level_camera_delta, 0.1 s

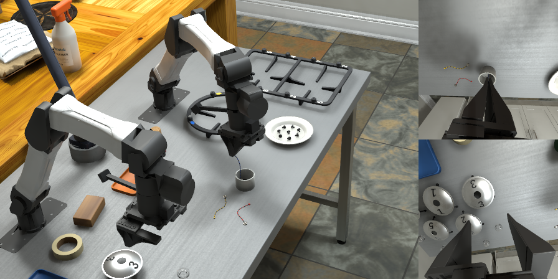R -228 1055 1124, -5 100 1, 48 1 87, 75. L -13 1079 1428, 7 99 -12, 67 5 74, 3. Camera 1912, -4 59 81, 100 7 0

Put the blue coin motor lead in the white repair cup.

R500500500 L512513489502500501497
